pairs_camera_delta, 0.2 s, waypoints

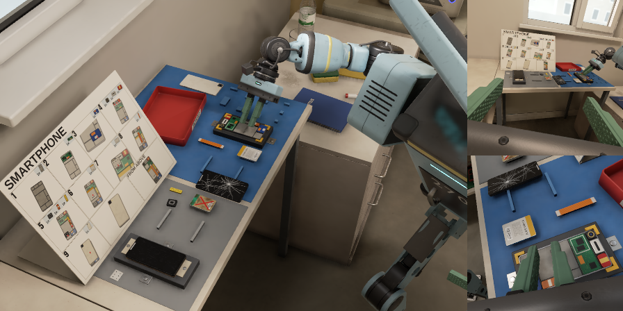R 39 -96 1539, -36 92 15, -83 -38 40, 18. L 346 241 929, -77 -40 50, 64 -48 60, 110. Base. Camera 1081, -1 -71 -71

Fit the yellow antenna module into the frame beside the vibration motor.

R: position x=-23 y=+17 z=-19 rotation rx=+0.1 ry=+6.4 rz=+6.7 | base forward=+0 left=+0 turn_left=+0.0
